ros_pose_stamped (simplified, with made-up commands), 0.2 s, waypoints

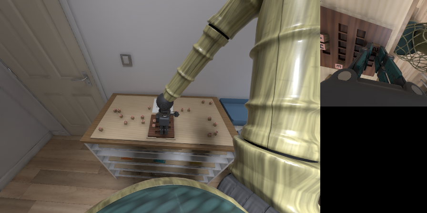R 502 -209 61, 0 0 -100, -90 44 0, 19. Head -22 41. Camera 128 -32 620, 70 -28 -66, -37 -93 0
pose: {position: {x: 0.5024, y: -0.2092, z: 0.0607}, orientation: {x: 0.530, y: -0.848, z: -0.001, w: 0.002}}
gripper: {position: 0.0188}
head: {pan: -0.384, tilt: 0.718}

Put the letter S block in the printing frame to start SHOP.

pose: {position: {x: 0.5025, y: -0.2095, z: 0.0565}, orientation: {x: 0.530, y: -0.848, z: -0.001, w: 0.002}}
gripper: {position: 0.0000}
head: {pan: -0.381, tilt: 0.718}
